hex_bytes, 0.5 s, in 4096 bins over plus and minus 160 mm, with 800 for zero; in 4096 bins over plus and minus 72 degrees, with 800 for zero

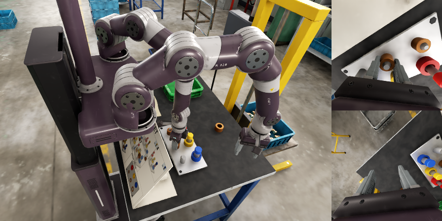R 364 680 461, 0 100 -1, -98 1 18, 63. L 96 824 597, 1 100 0, 38 0 93, 37. Base. Camera 1660, 4 70 71, 100 -5 0

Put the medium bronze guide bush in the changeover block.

80080080080080080054C80A7FD8238008048005BD800800800
